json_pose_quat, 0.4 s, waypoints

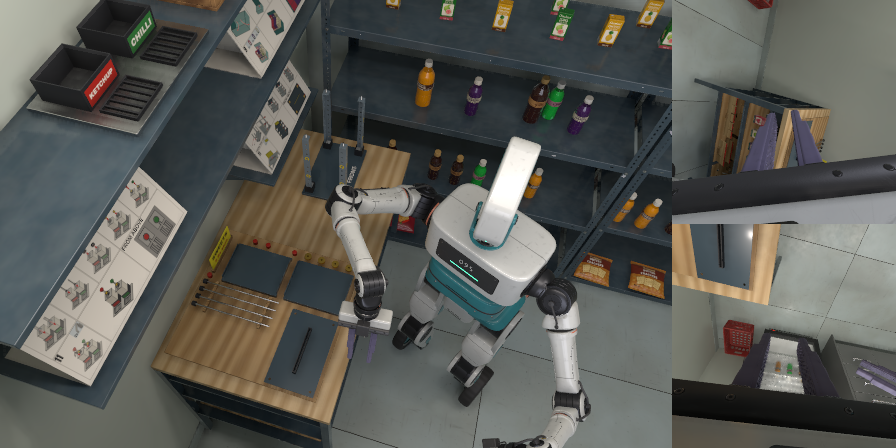R 543 -51 336, 29 17 -94, -51 86 0, 40. L 561 267 190, 48 -64 -59, 55 -30 78, 22. Base. Camera 943 255 1727, -40 -38 -83, -69 73 -1
{"right": {"position": [0.543, -0.051, 0.336], "rotation": [0.166, -0.261, 0.950, 0.045], "gripper": 0.040}, "left": {"position": [0.561, 0.267, 0.190], "rotation": [0.443, 0.802, 0.392, 0.084], "gripper": 0.022}, "base": [0.000, 0.000, 0.000]}

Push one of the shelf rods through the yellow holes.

{"right": {"position": [0.545, -0.184, 0.271], "rotation": [0.154, -0.052, 0.984, 0.073], "gripper": 0.017}, "left": {"rotation": [0.443, 0.802, 0.393, 0.084]}, "base": [0.000, 0.000, -0.001]}
